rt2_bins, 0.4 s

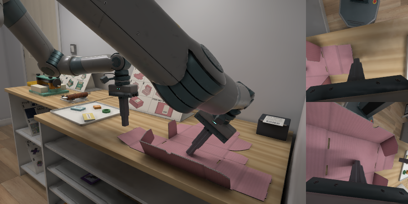R 634 -139 17, -24 45 -86, -27 82 50, 0. L 513 139 53, 3 -10 -99, -32 94 -10, 0. Base. Camera 133 -612 375, 55 79 -26, 83 -56 4

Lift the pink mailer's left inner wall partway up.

0 128 128 128 128 128 128 255 129 128 113 119 126 129 255 128 128 128
